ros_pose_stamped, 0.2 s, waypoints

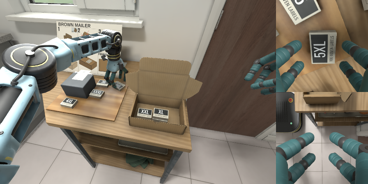R 470 -267 237, 0 39 -92, 100 0 0, 21, tips 19 -19 131, 19 19 131, -19 19 131, -19 -19 131. L 623 228 52, 0 0 -100, 89 -45 0, 58, tips 19 37 131, 19 -37 131, -19 -37 131, -19 37 131. Base. Head 11 43. Camera 135 16 459, 72 15 -68, 20 -98 0
right_pose: {position: {x: 0.4698, y: -0.2674, z: 0.2370}, orientation: {x: -0.692, y: -0.694, z: -0.143, w: 0.142}}
right_gripper: {position: 0.0212}
right_thumb: {thumb_x: 0.0186, thumb_y: -0.0187, thumb_z: 0.1311}
right_index: {index_x: 0.0186, index_y: 0.0187, index_z: 0.1313}
right_middle: {middle_x: -0.0186, middle_y: 0.0187, middle_z: 0.1312}
right_ring: {ring_x: -0.0186, ring_y: -0.0186, ring_z: 0.1313}
left_pose: {position: {x: 0.6233, y: 0.2278, z: 0.0523}, orientation: {x: 0.852, y: 0.523, z: -0.001, w: 0.000}}
left_gripper: {position: 0.0577}
left_thumb: {thumb_x: 0.0186, thumb_y: 0.0366, thumb_z: 0.1313}
left_index: {index_x: 0.0186, index_y: -0.0373, index_z: 0.1310}
left_middle: {middle_x: -0.0186, middle_y: -0.0372, middle_z: 0.1309}
left_ring: {ring_x: -0.0186, ring_y: 0.0368, ring_z: 0.1314}
base: {forward: 0.0000, left: 0.0000, turn_left: 0.000}
head: {pan: 0.201, tilt: 0.749}

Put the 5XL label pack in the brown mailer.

right_pose: {position: {x: 0.4702, y: -0.2673, z: 0.2368}, orientation: {x: -0.692, y: -0.694, z: -0.142, w: 0.142}}
right_gripper: {position: 0.0216}
right_index: {index_x: 0.0186, index_y: 0.0190, index_z: 0.1313}
right_middle: {middle_x: -0.0186, middle_y: 0.0190, middle_z: 0.1313}
right_ring: {ring_x: -0.0186, ring_y: -0.0190, ring_z: 0.1314}
left_pose: {position: {x: 0.6247, y: 0.2284, z: 0.0257}, orientation: {x: 0.850, y: 0.527, z: 0.002, w: 0.001}}
left_gripper: {position: 0.0579}
left_thumb: {thumb_x: 0.0186, thumb_y: 0.0368, thumb_z: 0.1313}
left_index: {index_x: 0.0186, index_y: -0.0367, index_z: 0.1317}
left_middle: {middle_x: -0.0186, middle_y: -0.0367, middle_z: 0.1316}
left_ring: {ring_x: -0.0186, ring_y: 0.0376, ring_z: 0.1313}
base: {forward: 0.0000, left: 0.0001, turn_left: 0.000}
